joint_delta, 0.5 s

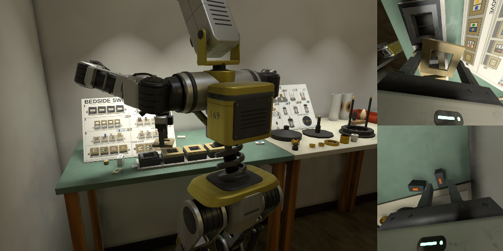R joints 92 51 -108 45 -77 80 -82, 527 -503 77, -1 0 -100, 96 -29 -1, 36. L joints 103 31 -112 124 91 -71 -32, 330 86 90, 1 -1 -100, 85 -53 1, 85. Torso joints 421. Base. Camera -609 461 429, 85 -45 -26, -48 -88 -2

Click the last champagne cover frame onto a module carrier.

R499499500498500500499500 L509658441574450502607489 B500500500
